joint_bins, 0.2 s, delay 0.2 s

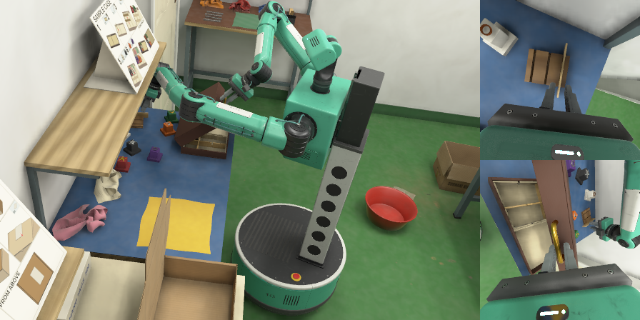R joints 124 18 -100 133 -108 74 13, 442 30 978, 63 21 -75, 71 23 66, 16. L joints 95 9 -101 54 80 -79 76, 813 82 840, 30 16 -94, 49 -87 1, 20. Torso joints 482. Base. Camera -142 1690 2007, 22 -76 -61, -92 -36 13

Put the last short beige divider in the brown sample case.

128 128 128 128 128 128 128 37 126 127 128 125 127 130 127 46 128 128 128 128
